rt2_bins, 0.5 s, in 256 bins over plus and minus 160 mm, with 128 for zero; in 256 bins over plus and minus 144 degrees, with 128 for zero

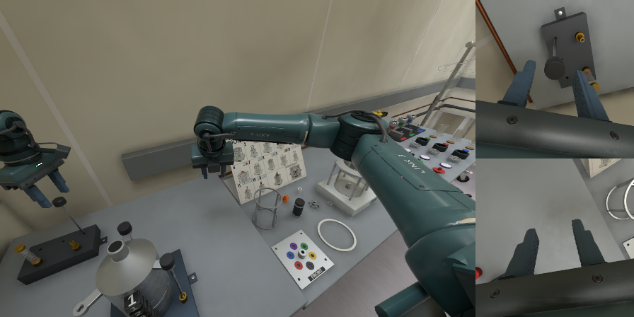R 546 -106 222, 34 -5 -94, -16 -99 -1, 42. L 613 331 211, -2 0 -100, -93 35 1, 46. Base. Camera 113 -30 573, 78 -28 -56, -34 -94 0

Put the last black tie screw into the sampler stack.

0 128 128 128 128 128 128 157 128 128 115 128 128 128 148 128 128 128
